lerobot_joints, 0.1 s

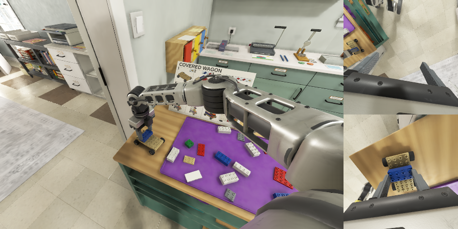R joints 77 13 -99 56 -95 73 13, 546 -87 70, 1 0 -100, 54 -84 0, 56. L joints 132 63 -102 109 -63 108 -132, 359 291 422, 0 0 -100, 0 100 0, 110. Torso joints 460. Base. Head -24 42. Camera 116 -34 560, 68 -30 -67, -41 -91 0
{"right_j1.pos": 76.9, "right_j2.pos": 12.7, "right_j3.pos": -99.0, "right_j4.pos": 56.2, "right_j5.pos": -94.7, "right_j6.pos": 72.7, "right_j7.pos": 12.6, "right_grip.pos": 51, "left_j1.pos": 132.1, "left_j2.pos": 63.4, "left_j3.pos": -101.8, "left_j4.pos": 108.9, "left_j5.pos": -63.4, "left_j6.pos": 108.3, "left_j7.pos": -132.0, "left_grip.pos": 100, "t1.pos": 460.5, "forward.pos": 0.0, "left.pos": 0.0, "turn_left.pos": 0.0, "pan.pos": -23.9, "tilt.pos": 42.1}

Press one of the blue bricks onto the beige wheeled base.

{"right_j1.pos": 76.2, "right_j2.pos": 12.5, "right_j3.pos": -99.2, "right_j4.pos": 55.7, "right_j5.pos": -95.0, "right_j6.pos": 72.0, "right_j7.pos": 12.4, "right_grip.pos": 42, "left_j1.pos": 132.1, "left_j2.pos": 63.4, "left_j3.pos": -101.8, "left_j4.pos": 108.9, "left_j5.pos": -63.4, "left_j6.pos": 108.3, "left_j7.pos": -132.0, "left_grip.pos": 100, "t1.pos": 460.5, "forward.pos": -0.3, "left.pos": 0.0, "turn_left.pos": 0.0, "pan.pos": -23.9, "tilt.pos": 42.1}
